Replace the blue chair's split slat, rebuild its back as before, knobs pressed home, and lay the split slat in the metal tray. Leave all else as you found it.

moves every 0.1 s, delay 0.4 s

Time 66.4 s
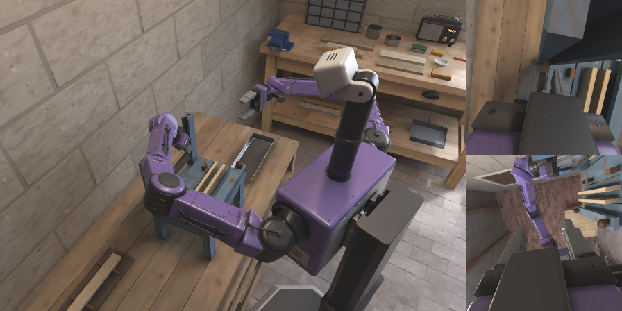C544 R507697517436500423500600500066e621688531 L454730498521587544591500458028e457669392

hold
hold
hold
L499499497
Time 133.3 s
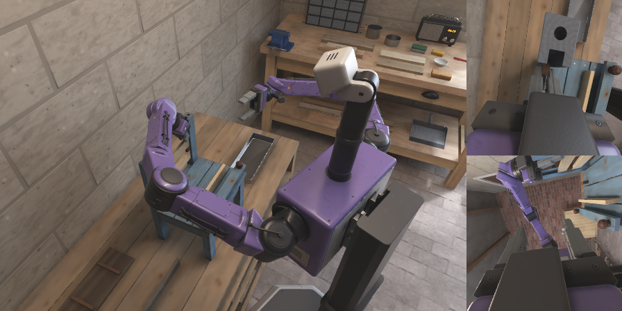C544 R507697516436500423500600500066e621689531 L454715498521587544591500458011e459664392

L499496498
L497488494
L496483488498500501500
L497483482496500502500
L499487474491500505500
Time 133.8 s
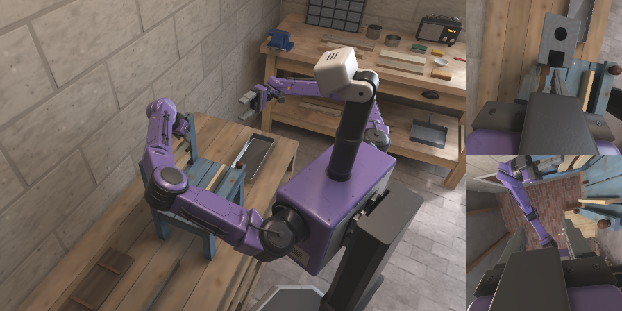C544 R507697516436500423500600500066e621689531 L454715498521587544591500458028e459664391

L501491465486500507500
L502494458481500509500e507482490
L502496453479500509500e508481490
L502500453478501510500e509482493
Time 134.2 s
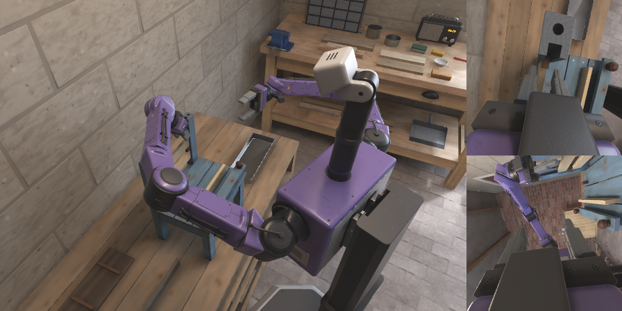C544 R507697516436500423500600500066e621689531 L453711495520588542591500458028e459662389

L501505455477501510500e511482497
L502513460477500511500e511485504
L501521466477500511500
L500529471477500511500
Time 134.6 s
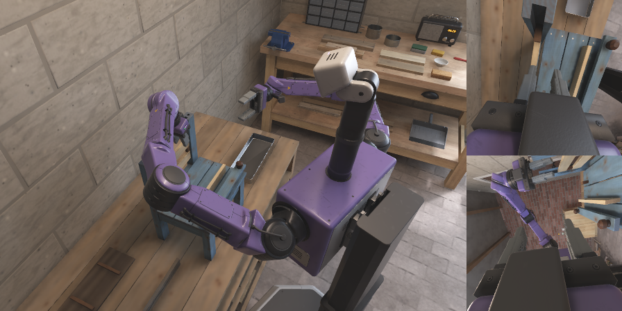C544 R507697516436500423500600500066e621689531 L454708481511597523591500458028e462655385

L500535476477500510500
L499539479477500510500
L499541480477500510500
L499541481477500511500e509508534
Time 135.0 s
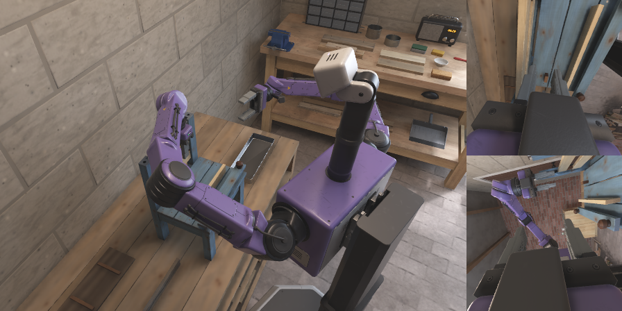C544 R507697516436500423500600500066e621689531 L454712468499600498591500458028e465650386

L500539481478500510500
L500534484481501509500
L500526487485501507500
L499517492490501505500
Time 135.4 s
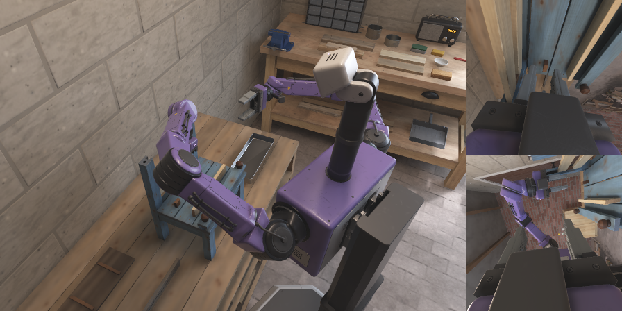C544 R507697516436500423500600500066e621689531 L454724461489596475591500458028e467650394

L500509495
hold
hold
hold
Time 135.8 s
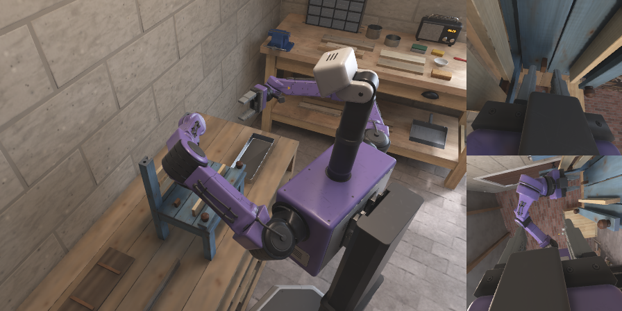C544 R507697516436500423500600500066e621689531 L454736456479586454591499458028e470654405

hold
L499505498
L497511494
L495518490
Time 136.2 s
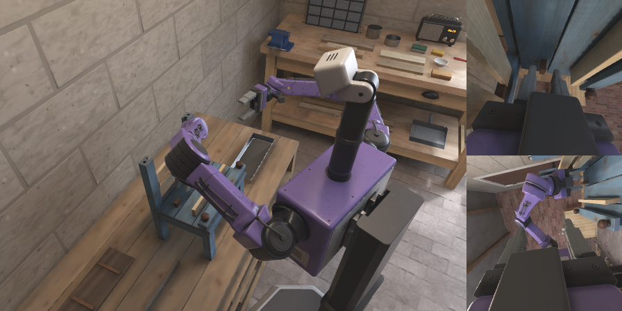C544 R507697516436500423500600500066e621689531 L454738454477584450591500458028e471654407

L494522487501499500500
L494521488
L496518489e491508494
L498511494
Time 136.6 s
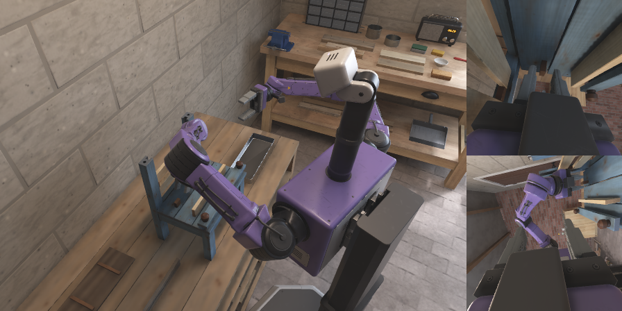C544 R507697516436500423500600500066e621689531 L453740453477584450591500458028e471655407

hold
L500501499
hold
hold
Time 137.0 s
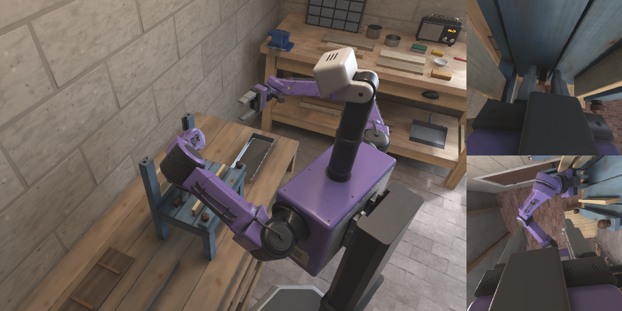C544 R507697516436500423500600500066e621689531 L452746450477584451591500458028e468657405

hold
L500500500500500500472
hold
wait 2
L500499500
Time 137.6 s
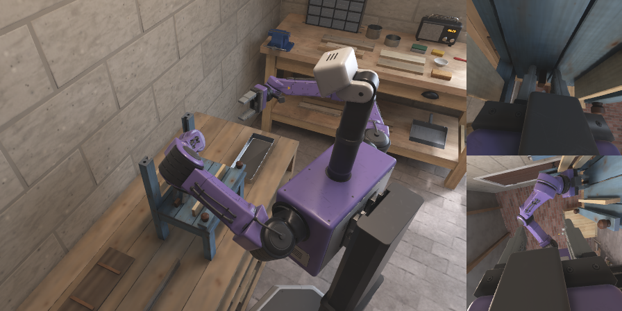C544 R507697516436500423500600500066e621689531 L452747449477584451591500458028e467658404

L499490500
L498478500
L497460501
L495445502e509476488
L494434503e512473487
